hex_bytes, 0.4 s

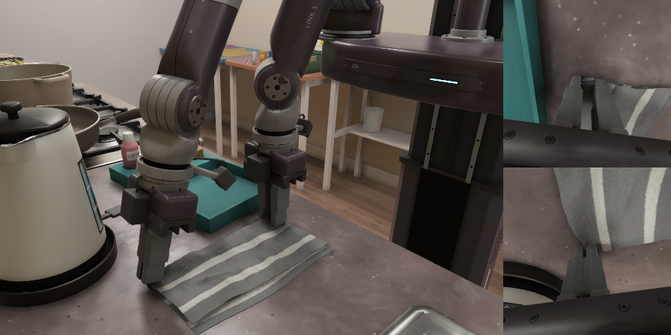R -135 340 427, -19 97 -17, 67 0 -74, 3. L 36 344 579, 0 100 0, 66 0 -75, 17. Base. Camera 1276, 0 41 91, 100 0 0

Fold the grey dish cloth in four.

8027BB80A800800800D058077C18087F38057FDD05800800800
